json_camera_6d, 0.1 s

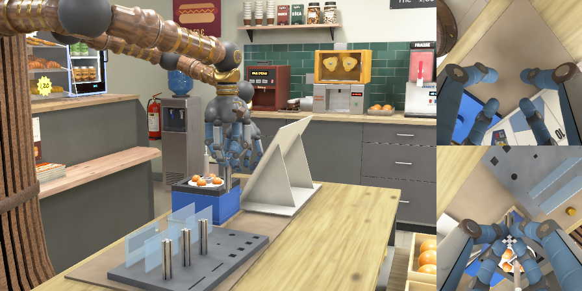R 25 40 1331, 1 98 18, -89 -7 45, 10, tips 0 -15 177, 16 -1 177, 0 15 178, -14 0 177. L 94 76 1840, 0 98 18, 41 -16 90, 54, tips 0 36 179, 37 0 179, 0 -37 179, -36 0 179. Base. Camera 493, -1 -98 -18
{"right": {"position": [0.025, 0.040, 1.331], "rotation": [-0.452, 0.161, -0.877, -0.892, -0.070, 0.446], "gripper": 0.010, "thumb": [0.000, -0.015, 0.177], "index": [0.016, -0.001, 0.177], "middle": [0.000, 0.015, 0.178], "ring": [-0.014, 0.000, 0.177]}, "left": {"position": [0.094, 0.076, 1.840], "rotation": [-0.914, -0.069, 0.400, 0.406, -0.163, 0.899], "gripper": 0.054, "thumb": [0.000, 0.036, 0.179], "index": [0.037, 0.000, 0.179], "middle": [0.000, -0.037, 0.179], "ring": [-0.036, 0.000, 0.179]}, "base": [0.000, 0.000, 0.000]}

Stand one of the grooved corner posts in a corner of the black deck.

{"right": {"position": [0.036, 0.016, 1.383], "rotation": [-0.436, 0.161, -0.885, -0.900, -0.068, 0.431], "gripper": 0.000, "thumb": [0.000, 0.000, 0.169], "index": [-0.007, 0.000, 0.164], "middle": [0.000, -0.009, 0.163], "ring": [0.009, 0.000, 0.163]}, "left": {"position": [0.094, 0.076, 1.840], "rotation": [-0.914, -0.068, 0.400, 0.406, -0.162, 0.899], "gripper": 0.054, "thumb": [0.000, 0.037, 0.179], "index": [0.037, 0.000, 0.178], "middle": [0.000, -0.036, 0.178], "ring": [-0.036, 0.000, 0.178]}, "base": [0.000, 0.000, 0.000]}
